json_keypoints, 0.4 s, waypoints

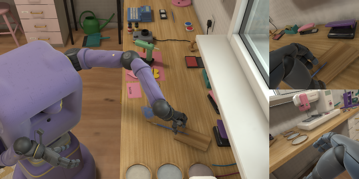R 453 -40 64, 20 83 -51, 98 -22 2, 83, tips 17 -11 104, 26 92 107, 7 92 107. L 708 383 87, 22 -3 -98, 12 -99 6, 39, tips 17 -13 106, 26 -68 107, 7 -68 107. Camera 1109 -321 1069, -51 52 -68, 72 70 0
{"right": {"points": [429.0, -140.4, 125.9, 402.9, -29.0, 63.2, 503.0, -51.4, 65.6], "thumb": [16.7, -10.8, 104.2], "index": [26.3, 91.7, 106.6], "middle": [7.2, 91.7, 106.6]}, "left": {"points": [681.8, 387.0, 203.7, 711.5, 353.6, 88.5, 704.4, 412.4, 84.8], "thumb": [16.6, -12.7, 105.8], "index": [26.3, -67.6, 106.9], "middle": [7.2, -67.6, 106.9]}}

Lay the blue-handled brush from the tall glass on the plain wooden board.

{"right": {"points": [428.9, -140.4, 126.3, 402.9, -29.0, 63.5, 503.0, -51.4, 66.0]}, "left": {"points": [642.4, 391.3, 182.0, 656.0, 377.6, 59.9, 637.5, 433.7, 65.9], "thumb": [16.8, -12.8, 105.6], "index": [26.3, -67.5, 106.5], "middle": [7.2, -68.0, 107.0]}}
